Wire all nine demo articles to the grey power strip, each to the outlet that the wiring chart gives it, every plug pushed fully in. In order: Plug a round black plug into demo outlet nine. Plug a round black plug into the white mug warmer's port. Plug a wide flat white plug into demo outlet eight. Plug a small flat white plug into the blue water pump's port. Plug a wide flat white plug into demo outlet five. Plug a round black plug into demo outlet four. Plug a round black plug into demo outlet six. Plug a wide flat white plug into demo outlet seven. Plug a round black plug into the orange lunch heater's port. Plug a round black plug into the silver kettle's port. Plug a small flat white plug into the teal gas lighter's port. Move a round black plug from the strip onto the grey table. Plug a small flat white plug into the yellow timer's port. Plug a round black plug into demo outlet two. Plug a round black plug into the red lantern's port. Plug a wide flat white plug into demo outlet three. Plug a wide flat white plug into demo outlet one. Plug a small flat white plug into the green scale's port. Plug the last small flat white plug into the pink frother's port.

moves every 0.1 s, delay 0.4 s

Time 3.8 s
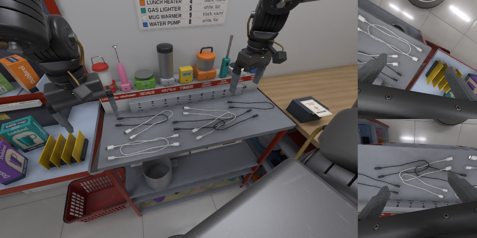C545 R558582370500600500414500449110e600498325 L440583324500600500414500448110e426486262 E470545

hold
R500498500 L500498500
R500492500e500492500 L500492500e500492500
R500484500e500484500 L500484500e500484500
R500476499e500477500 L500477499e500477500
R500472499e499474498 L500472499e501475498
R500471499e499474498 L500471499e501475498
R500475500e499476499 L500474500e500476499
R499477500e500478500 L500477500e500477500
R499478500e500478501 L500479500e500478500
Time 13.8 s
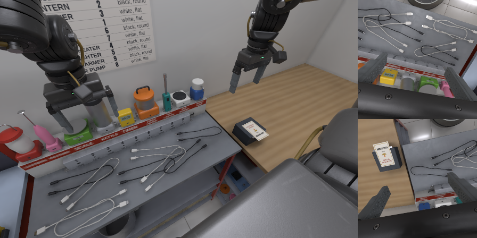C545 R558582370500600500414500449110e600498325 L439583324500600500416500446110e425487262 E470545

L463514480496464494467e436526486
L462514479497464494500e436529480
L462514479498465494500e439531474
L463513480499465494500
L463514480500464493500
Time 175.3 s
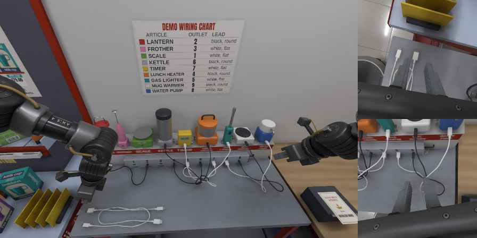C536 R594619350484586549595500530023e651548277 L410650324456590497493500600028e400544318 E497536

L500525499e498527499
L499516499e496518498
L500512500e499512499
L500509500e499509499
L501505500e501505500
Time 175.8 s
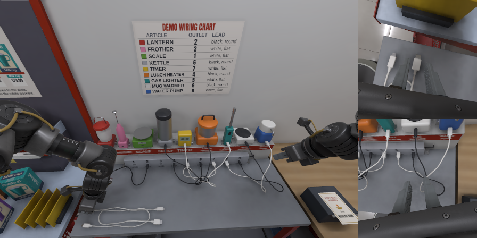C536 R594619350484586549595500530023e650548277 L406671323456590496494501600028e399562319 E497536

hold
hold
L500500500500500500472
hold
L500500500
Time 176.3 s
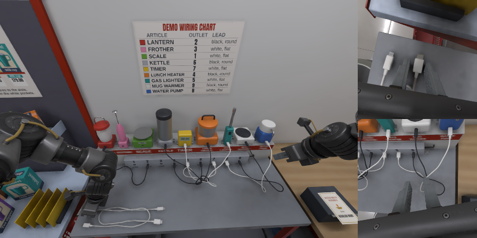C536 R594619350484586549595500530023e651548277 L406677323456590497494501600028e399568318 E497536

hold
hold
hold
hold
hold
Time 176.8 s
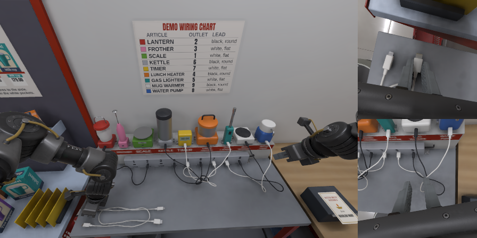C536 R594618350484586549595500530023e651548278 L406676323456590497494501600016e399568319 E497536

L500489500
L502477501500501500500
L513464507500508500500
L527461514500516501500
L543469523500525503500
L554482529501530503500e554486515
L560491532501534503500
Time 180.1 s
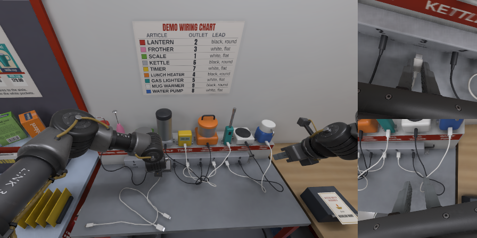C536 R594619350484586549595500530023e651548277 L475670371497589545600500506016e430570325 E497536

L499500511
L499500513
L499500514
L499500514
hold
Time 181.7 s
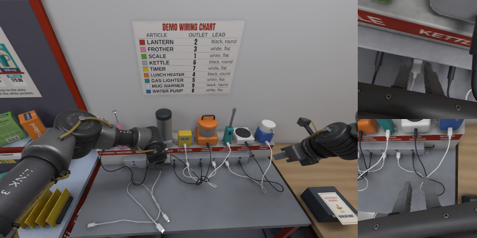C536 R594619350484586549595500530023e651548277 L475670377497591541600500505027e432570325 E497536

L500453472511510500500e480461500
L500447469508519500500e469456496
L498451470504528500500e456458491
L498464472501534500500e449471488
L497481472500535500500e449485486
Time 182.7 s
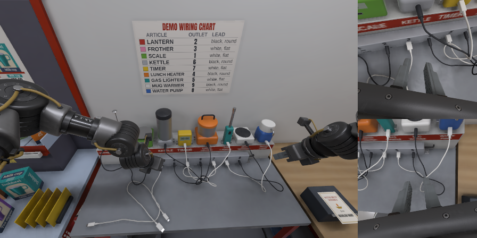C536 R594618350484586549595500530023e651548278 L475643358522583551591501459027e408548321 E497536

L498511472500536499500e475519488
L498510472500536499500e482516491
L498510472499536499500
L499509472499536499500
L499512471499536500500
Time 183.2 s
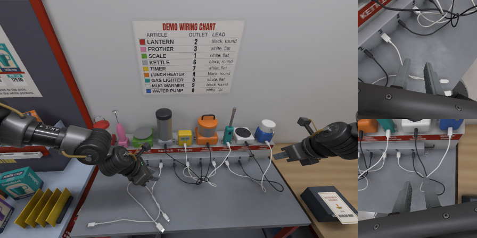C536 R594619350484586549595500530023e651548278 L475645345545583533557501418027e390553314 E497536

L499514472500535500500e509510506
L499518472500535499500
L498523472499534499500
L498527474499532500500
L499525480500526500500
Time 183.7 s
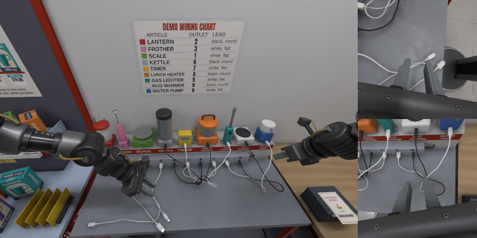C536 R594619350484586549595500530023e651548278 L474651330556583496494500400027e387558313 E497536

L500519486500518500500
L499510493500509500500
hold
hold
hold
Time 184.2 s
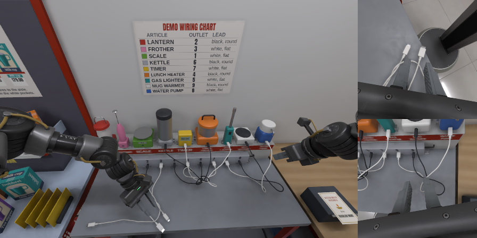C536 R594619350484586549595500530023e651548277 L474662317547582467442500418027e397564318 E497536

hold
L506505495
L512511490
L517517485
L517518485
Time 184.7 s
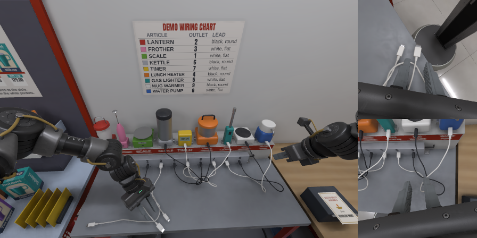C536 R594619350484586549595500530023e651548278 L473665315544582463436500423027e400565319 E497536

L513517489
L507514495
L502512498
L500511499
hold
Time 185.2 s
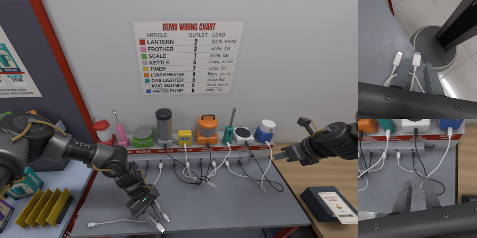C536 R594619350484586549595500530023e651548278 L479670311544582463436500423027e404570320 E497536

L500503500
hold
L500500500501500500473
hold
hold
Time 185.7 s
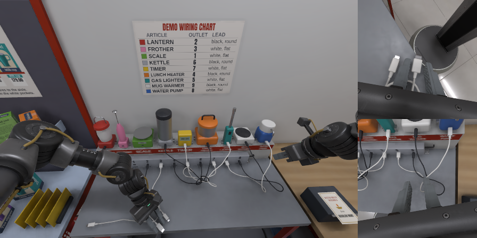C536 R594619350484586549595500530023e651548278 L481676309544582463436500423027e406575320 E497536

hold
hold
hold
L500489500
L499477501499498500500e487491497
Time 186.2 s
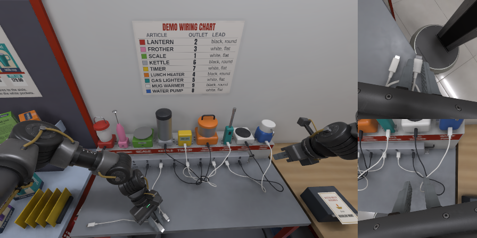C536 R594619350484586549595500530023e651548278 L481676309544582464436501423016e406575320 E497536

L494465508500491500500e474483493
L488462515500482500500e462483487
L482470523500473500500e458486483
L478485526499468500500
L477493529500466500500
L477495531500465500500
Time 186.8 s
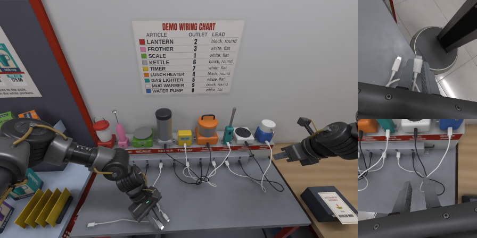C536 R594619350484586549595500530023e651548277 L480669310546582466440500420016e401572319 E497536

L478495530500464500500
L478496529500464500500
L479497527501465500500
L479498527501465500500e484503487
L479498526501465500500e489501491
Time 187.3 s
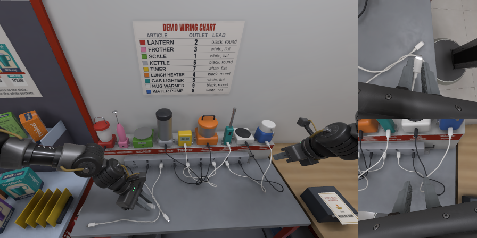C536 R594619350484586549595500530023e651548277 L470660323556582493488500401016e381569309 E497536

L479499526500465500500
L480498525500465500500
L481500524500465500500
L481500524501465500500
L482500524501465500500
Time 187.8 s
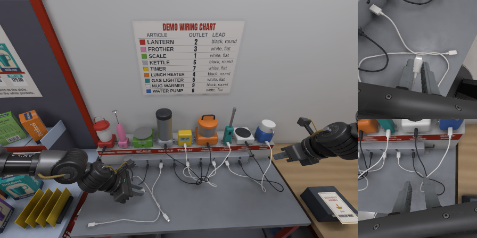C536 R594619350484586549595500530023e651548278 L459658337550582527547500412016e372571301 E497536

L482500524500465501500e523495520
L482501524500465501500e531493524
L482507524500466501500
L484514522500468501500
L489521516500479501500
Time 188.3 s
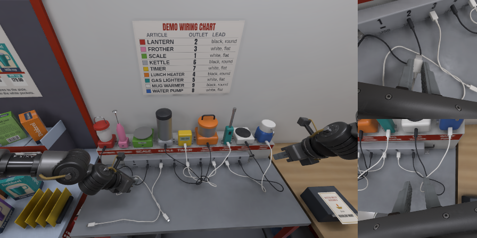C536 R594619350484586549595500530023e651548278 L449658349527582551588500453016e373572302 E497536

L494523509500491501500
L497517503
L499507500500500500500
hold
hold
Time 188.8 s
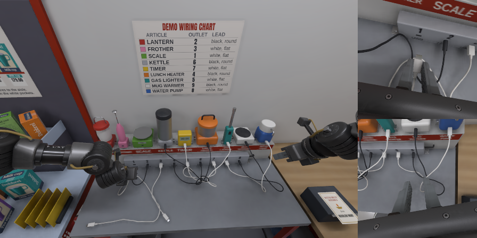C536 R594619350484586549595500530023e651548277 L441663359498582557600500504016e387574312 E497536

hold
hold
L500504511
L499507521
L499507526
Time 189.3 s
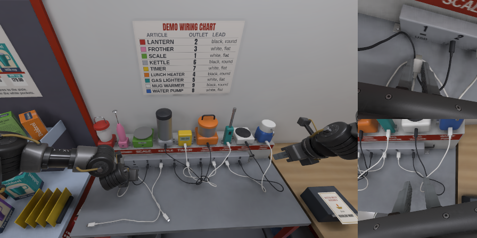C536 R594619350484586549595500530023e651548278 L440667360496582557600500506016e388577312 E497536

L499505524
L500502519
L500500514e506496504
L499499510e504496503
L499499509
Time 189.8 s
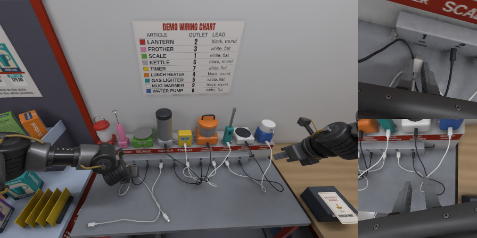C536 R594619350484586549595500530023e651548278 L440669367496582557600501506016e390578313 E497536

L499500509
L499500510
L499500512
L499500514
R500501502 L500500514
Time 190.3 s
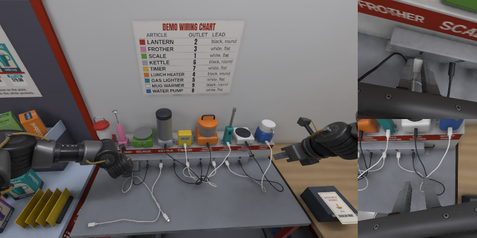C536 R594619350484586549595500530023e651548278 L440670374496582557600500506016e392577314 E497536

hold
hold
hold
L500500505501500500500
L500500501500500500511
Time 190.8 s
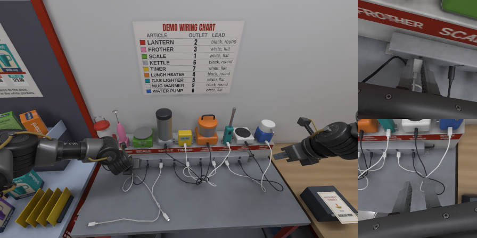C536 R594618351484586549595500530023e651548278 L440670376496583555600501505016e393577316 E497536

L500500500
L500500500
R500500500
L499498497
L500490492
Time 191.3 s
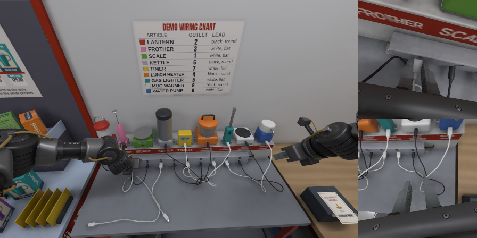C536 R594619350484586549595500530023e651548277 L440670375496584555600501506016e394577315 E497536

L501479487500501500497
L505462479500505500500
L508450473500512500500
L513447472500522500500
L517452474500531500500e469468483
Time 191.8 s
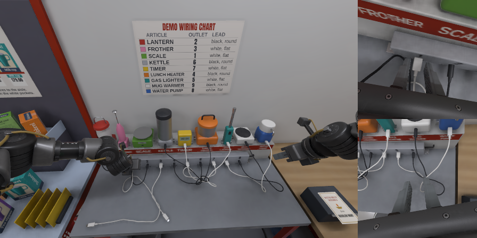C536 R594619350484586549595500530023e651548278 L440669374496583555600501506027e392576315 E497536

L519467477500536500500e470479481
L520483478499538500500e475490483
Re500501500 L521496478499538500500e480501485
Re500500500 L521502478500538499500e485505488
L520506478500538499500
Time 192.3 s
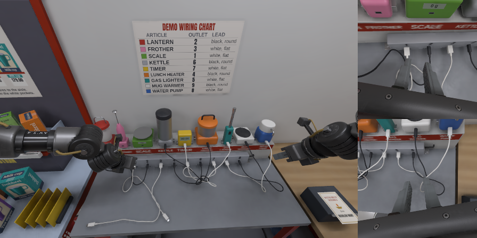C536 R594619351484586549595500530023e651548278 L446645361514583554596501473024e382563310 E497536

L520508477500538499500
L521508478500538499500
L521508478500537499500
L520508478500537499500
L520508478499537499500e521496517
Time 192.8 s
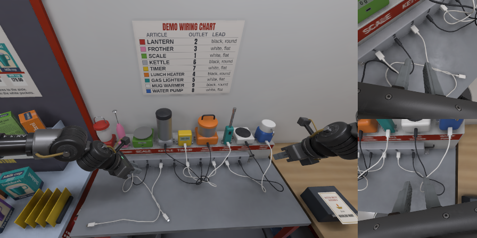C536 R594619350484586549595500530023e651548278 L456644351544583535561501421024e373561303 E497536

L520508478499537500500e528495520
L520509478500536500500e532495521
L520514478500536500500
L520518478500537500500
L520525479499536500500
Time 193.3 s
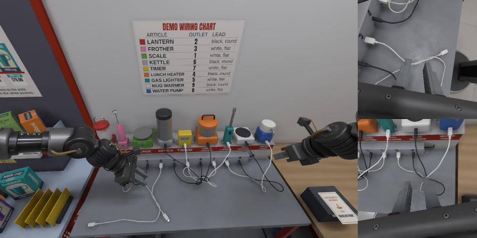C536 R594619350484586549595500530023e651548278 L466648340557582501502500400024e378563307 E497536

L519530479499534500500
L515529483499527500500
L510521488500520500500
L504512494500510500500
hold
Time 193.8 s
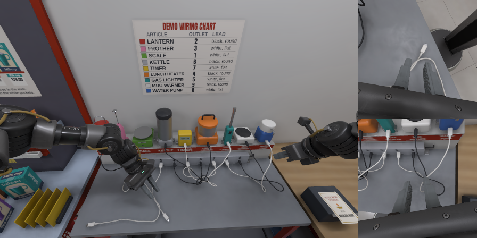C536 R594618350484586549595500530023e651548278 L476657329547582468444500417024e398562318 E497536

L499501500
hold
hold
L505505495
L510511489
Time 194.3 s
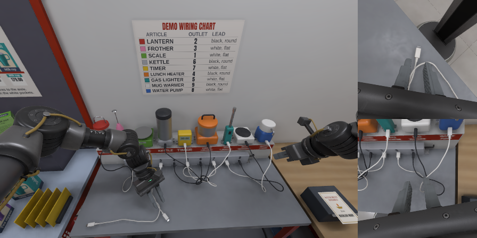C536 R594618350484586549595500530023e651548278 L480664325538582457426500433024e412566323 E497536

L514517484500499500500
L514519484
L510517487
L505514493
L501511498501499500500
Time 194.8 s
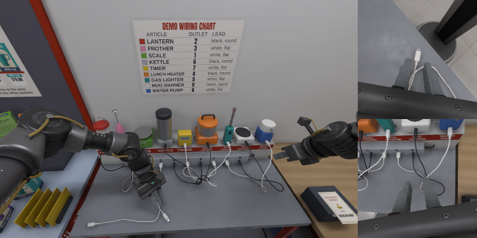C536 R594618350484586549595500530023e651548277 L482667323538582457426500432024e413568323 E497536

L500510499
L500507500
L500503500
hold
L500499500500500500476
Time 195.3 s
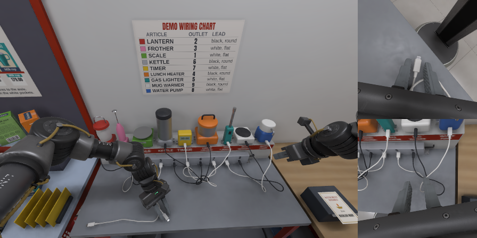C536 R594618350484586549595500530023e651548277 L486674318539582458427500431024e416575323 E497536

hold
hold
hold
hold
hold
L500489500
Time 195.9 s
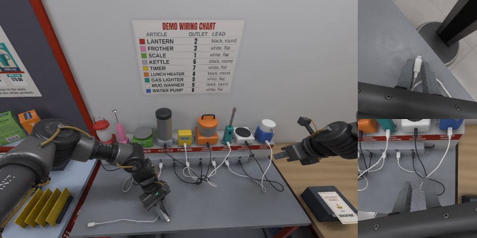C536 R594618350484586549595500530023e651548277 L486676318539582458427500431013e416576323 E497536

L499477501500499500500
L495461507500492500500
L491454513500483500500
L486458521500474499500
L483469526500468499500
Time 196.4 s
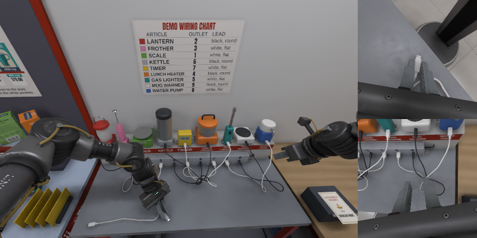C536 R594618350484586549595500530023e651548277 L486673319539582459427500431012e416575323 E497536

L481477529499464499500
L482479530500464499500
L483481529500464500500e466494482
L484483528500464500500
L484485527500464500500
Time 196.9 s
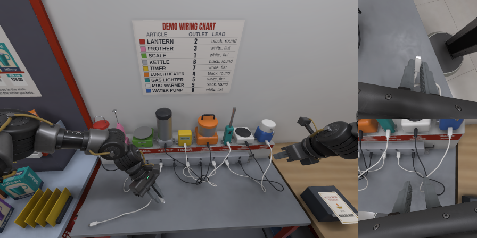C536 R594618350484586549595500530023e651548278 L480655327552582476458500409012e398565319 E497536

L483488526500465500500
L483489526500465500500
L484491526500464500500
L485492525500464500500
L485493525501464500500e506493504
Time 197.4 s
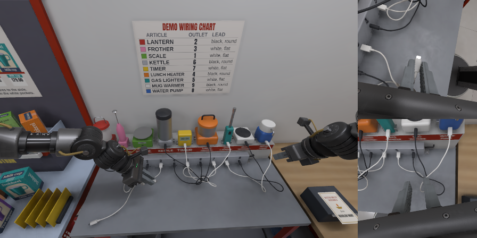C536 R594619350484586549595500530023e651548278 L472647340557582507512500401012e382564310 E497536

L485494525501464500500
L485496525500464500500
L486497524500465500500
L485497525500464500500
L486498524500465501500
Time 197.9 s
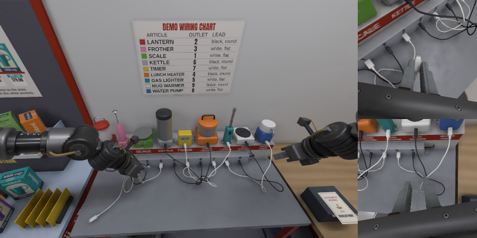C536 R594619350484586549595500530023e651548278 L463643354540582541572500430011e379563308 E497536

L487498522500467501500
L490498517500473501500
L492499512500481501500e527493512
L496499506500490500500
L498500502500496500500
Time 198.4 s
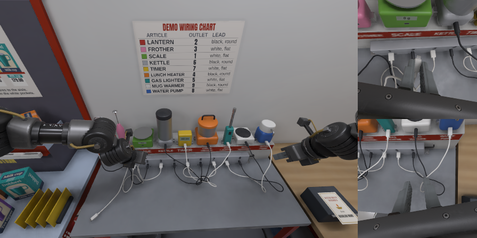C536 R594619350484586549595500530023e651548278 L456641366511582557598499483011e390560315 E497536

hold
hold
L500500500
hold
L500500502
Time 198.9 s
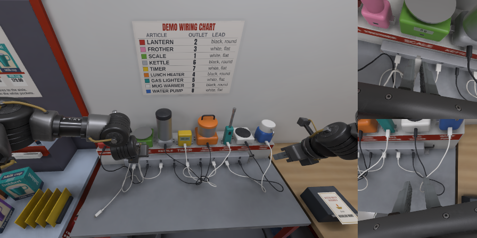C536 R594619350484586549595500530023e651548278 L453641370497581558600500506011e400558319 E497536

L499503511
L499505520499500500500
L499506525
L499505524
L499503519
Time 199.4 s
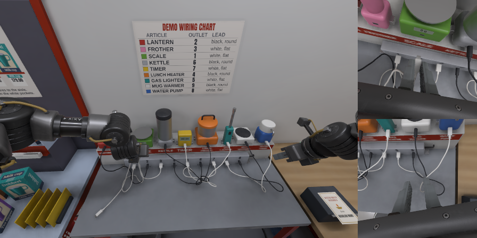C536 R594619350484586549595500530023e651548278 L453641370497581558600500506011e401558319 E497536

L499501514
L499499511
L499499509
L499499509
L500500510
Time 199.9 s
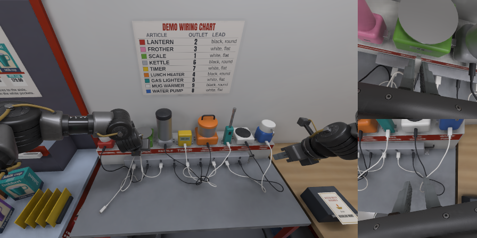C536 R594619350484586549595500530023e651548277 L453644381497582557600500506011e402560320 E497536

L499500513
L499500514
R500501502 L500500511
hold
hold
